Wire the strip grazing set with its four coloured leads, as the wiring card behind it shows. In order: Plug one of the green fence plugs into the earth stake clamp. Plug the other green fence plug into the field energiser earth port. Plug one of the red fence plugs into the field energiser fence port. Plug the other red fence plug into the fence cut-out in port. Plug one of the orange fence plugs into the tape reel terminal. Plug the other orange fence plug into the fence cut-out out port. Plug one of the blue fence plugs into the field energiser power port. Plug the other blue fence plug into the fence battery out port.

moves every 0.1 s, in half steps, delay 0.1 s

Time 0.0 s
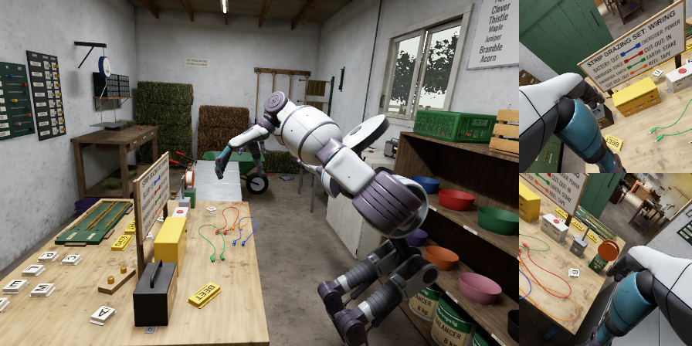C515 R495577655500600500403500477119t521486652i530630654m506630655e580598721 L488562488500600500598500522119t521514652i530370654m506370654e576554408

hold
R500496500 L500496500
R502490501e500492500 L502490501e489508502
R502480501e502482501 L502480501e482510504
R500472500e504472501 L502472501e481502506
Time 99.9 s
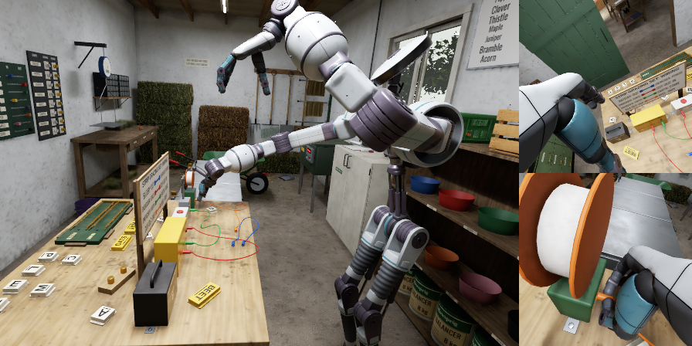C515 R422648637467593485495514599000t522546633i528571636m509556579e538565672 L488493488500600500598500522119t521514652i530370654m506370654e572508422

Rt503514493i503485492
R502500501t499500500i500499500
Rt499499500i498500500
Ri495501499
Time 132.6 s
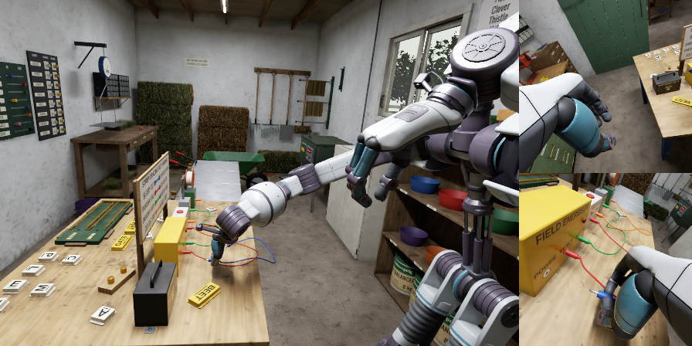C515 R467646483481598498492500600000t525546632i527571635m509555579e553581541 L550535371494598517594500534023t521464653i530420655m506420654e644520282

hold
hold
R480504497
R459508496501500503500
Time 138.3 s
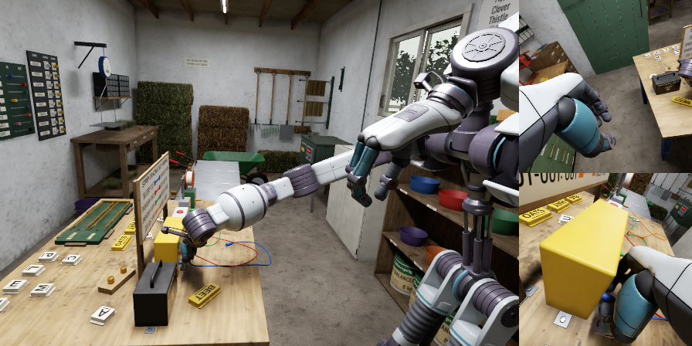C515 R441649481479598500495499600012t525535634i526581635m509554592e545576519 L550535371494598517594500534023t521464653i530420655m506420654e644520282

hold
R500498500
R502484501e495490513
R508468501e496486524
R525454502e502488543
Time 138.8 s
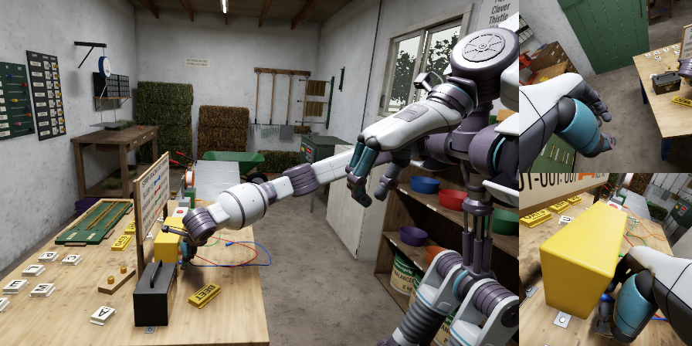C515 R441646481479598500495499600012t525535634i526580635m509555592e544575522 L550535371494598518594500534023t521464653i530420655m506420654e644520282

R545450505498498499500e509494558
R564454523498492499500e521500586
R573462539500486500500e530502608
R570478567501478498500e541498625
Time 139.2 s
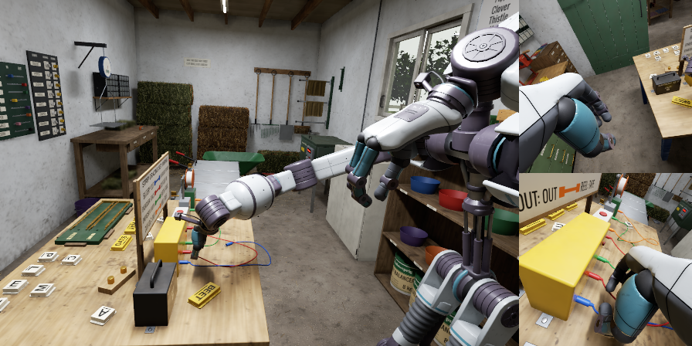C515 R453636485478598498490499599012t525535634i526580635m509555592e548574539 L550535371493598518594500534023t521464653i530420655m506420654e644520282

R560496589499470496500e550494634
R547498601499466497500e559484639
R547502601499464497500e567478636
R547504601499462497500e573472630
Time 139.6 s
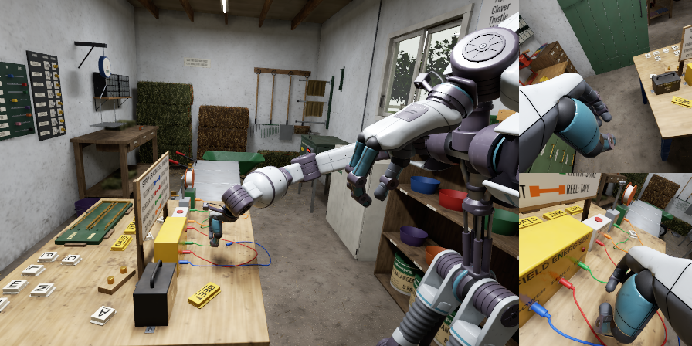C515 R464635501480598495470499595012t525535634i526580635m509555592e556573559 L550535371494598518594500534023t521464653i530420655m506420654e644520282

R546500599499462497500e578466623
R548502599499464497500e582462616
R548504599499466497500e586460606
R541510595500470500500e583462591
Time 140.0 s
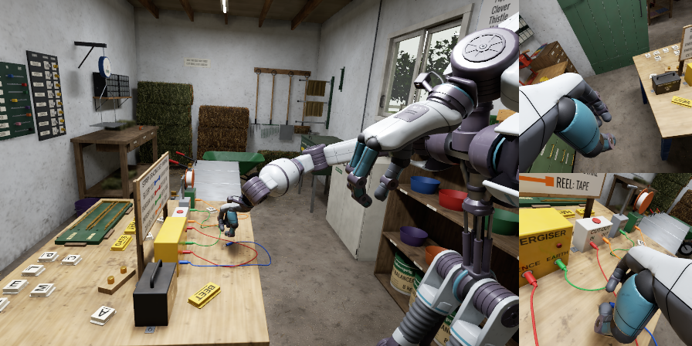C515 R474636521484598490446500584012t525535634i526580635m509555592e572566585 L550535371494598518594500534023t521464653i530420655m506420654e644520282

R537520583500476500500e573470570
R526536554498486499500e549486543
R513540528498492499500
R504530508
